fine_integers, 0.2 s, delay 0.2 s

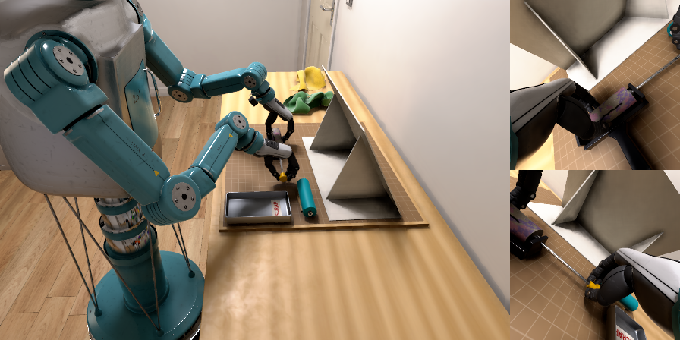R 499 -21 39, 21 -1 -98, 98 -2 21, 11, tips 13 34 123, 22 58 124, 4 61 125. L 506 185 44, -13 -7 -99, -99 2 13, 28, tips 17 -24 124, 20 -67 125, 4 -67 125. Camera 368 -809 638, 5 81 -59, 100 -6 0
49881,-2112,3884,21367,20827,2186,1080,1340,3398,12341,2160,5830,12442,427,6126,12549,50568,18467,4355,21010,-21362,-651,2845,1654,-2382,12436,2041,-6716,12539,390,-6738,12537

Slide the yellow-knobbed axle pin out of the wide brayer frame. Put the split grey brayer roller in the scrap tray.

49978,-1954,3976,21350,20837,2182,0,1328,3780,12248,2070,5751,12431,453,5820,12416,50608,18621,4155,21059,-21340,-717,1366,1550,-5280,11437,2034,-4715,11838,490,-5635,12137
